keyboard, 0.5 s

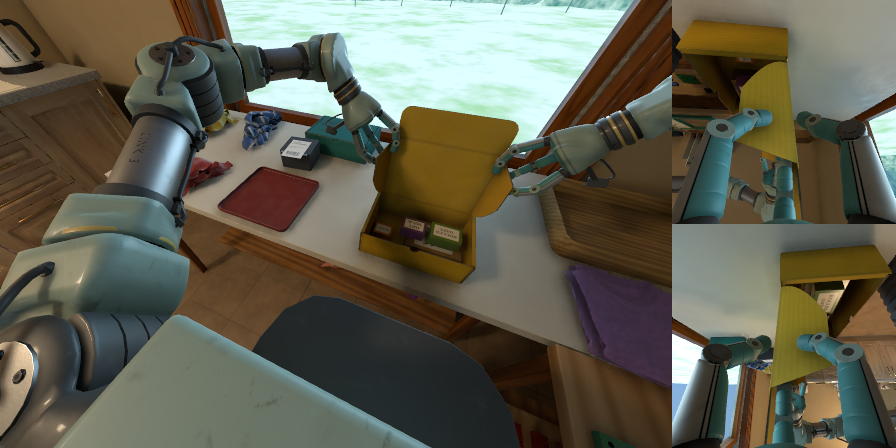R 379 311 408, -55 79 27, -74 -31 -59, 35, tips 0 -25 147, 23 12 146, -22 12 146. L 121 311 514, 58 79 -19, -11 31 94, 34, tips 0 25 147, 23 -11 147, -22 -11 146. Base. Head 23 49. Camera 521, 0 75 66, 100 0 0

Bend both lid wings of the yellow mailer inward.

R> d25 r25 w3 i20 q28 l10 x1 index -1 2 1 L> a16 r26 w20 i21 e28 l7 x2 index -2 -2 -1
